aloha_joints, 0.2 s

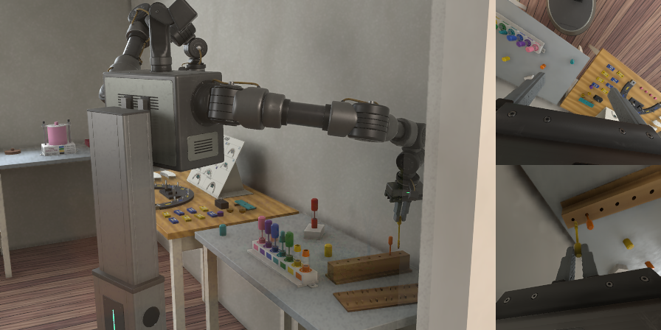R joints 78 62 -93 68 -63 12 42, 546 -535 177, 17 23 -96, -82 57 -1, 12. L joints 136 28 -93 138 -69 41 -154, 331 160 501, 0 0 -100, 0 100 0, 110. Torso joints 924. Base. Camera -1040 -1374 734, 71 67 -21, 68 -73 -2
[2.380, 0.489, -1.630, 2.402, -1.206, 0.709, -2.684, 1.00, 1.355, 1.082, -1.626, 1.192, -1.106, 0.212, 0.734, 0.11, 0.924, 0.000, 0.000, 0.000]

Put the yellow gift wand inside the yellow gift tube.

[2.381, 0.488, -1.629, 2.403, -1.205, 0.710, -2.683, 1.00, 1.380, 1.142, -1.612, 1.386, -1.160, 0.167, 0.733, 0.09, 0.924, 0.000, 0.000, 0.000]
